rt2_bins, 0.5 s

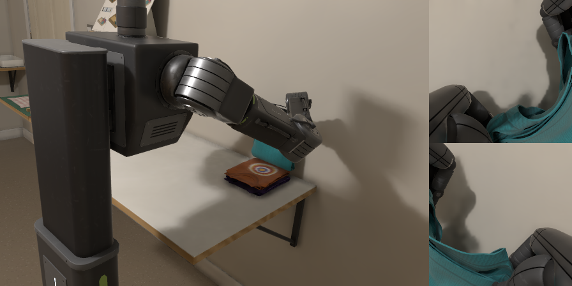R 710 -68 979, 20 20 -96, 93 27 25, 0, tips 12 32 106, 13 47 107, 5 38 53, -8 36 47, -18 35 43. L 710 61 974, 20 -20 -96, -93 26 -25, 0, tips 13 -30 106, 14 -44 106, 5 -38 53, -9 -36 47, -18 -35 43. Base. Camera -430 -675 1385, 71 61 -35, 67 -74 7

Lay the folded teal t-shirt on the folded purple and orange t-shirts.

0 112 127 125 132 113 124 255 128 128 128 128 128 128 128 128 128 128 128 128 128 128 128 112 127 126 123 113 132 255 128 128 128 128 128 128 128 128 128 128 128 128 128 128 128 128 128 128
